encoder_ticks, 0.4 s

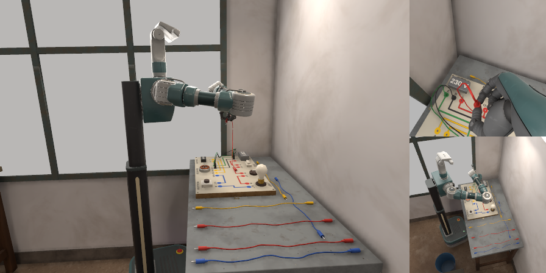R joints 80 33 -79 128 55 -87 117, 439 59 1103, -8 46 -88, 95 -23 -21, 1, tips 18 36 106, 18 59 108, 6 45 63, -10 43 56, -22 42 51. Torso joints 788. Base. Camera -75 -1246 1323, 27 94 -22, 96 -28 -2
2956,2423,1150,3509,2675,1055,3378,1,18,36,106,18,59,108,6,45,63,-10,43,56,-22,42,51,788,0,0,2048

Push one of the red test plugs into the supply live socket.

2805,2327,995,3415,2276,1012,3656,0,20,55,94,22,40,95,6,45,63,-11,44,55,-22,42,50,789,0,0,2048
